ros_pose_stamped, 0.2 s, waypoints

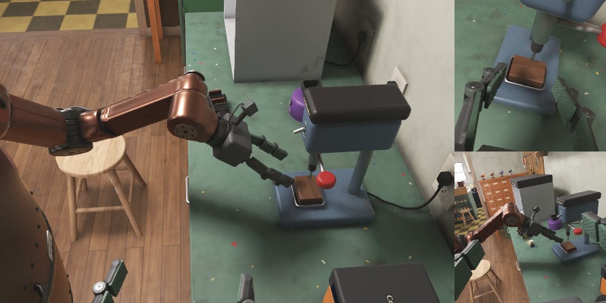R 390 -47 415, 26 96 -7, 96 -25 11, 138. L 601 350 139, 78 1 -63, 1 -100 0, 73. Camera 420 -282 853, 6 69 -72, 100 -8 1
right_pose: {position: {x: 0.3901, y: -0.0470, z: 0.4152}, orientation: {x: -0.555, y: -0.477, z: -0.564, w: 0.383}}
right_gripper: {position: 0.1380}
left_pose: {position: {x: 0.6015, y: 0.3503, z: 0.1389}, orientation: {x: -0.903, y: -0.003, z: -0.429, w: 0.003}}
left_gripper: {position: 0.0725}

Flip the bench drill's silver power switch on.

right_pose: {position: {x: 0.3899, y: -0.0472, z: 0.4154}, orientation: {x: -0.555, y: -0.476, z: -0.564, w: 0.383}}
left_pose: {position: {x: 0.5792, y: 0.3507, z: 0.1932}, orientation: {x: -0.906, y: -0.003, z: -0.424, w: 0.003}}
left_gripper: {position: 0.0369}
